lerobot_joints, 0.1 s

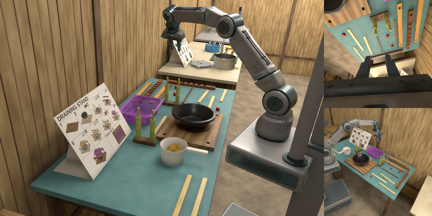R joints 3 41 -6 53 -22 77 79, 710 -156 399, 11 -44 -89, 99 14 5, 33. Torso joints 533. Base. Camera -190 1154 771, 54 -72 -43, -79 -61 4
{"j1.pos": 2.7, "j2.pos": 40.9, "j3.pos": -5.5, "j4.pos": 53.4, "j5.pos": -21.9, "j6.pos": 77.0, "j7.pos": 79.1, "grip.pos": 30, "t1.pos": 533.2, "forward.pos": 0.0, "left.pos": 0.0, "turn_left.pos": 0.0}

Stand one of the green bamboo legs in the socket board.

{"j1.pos": 7.2, "j2.pos": 43.6, "j3.pos": -3.3, "j4.pos": 53.3, "j5.pos": -17.1, "j6.pos": 75.2, "j7.pos": 76.7, "grip.pos": 30, "t1.pos": 533.2, "forward.pos": 0.0, "left.pos": 0.0, "turn_left.pos": 0.0}
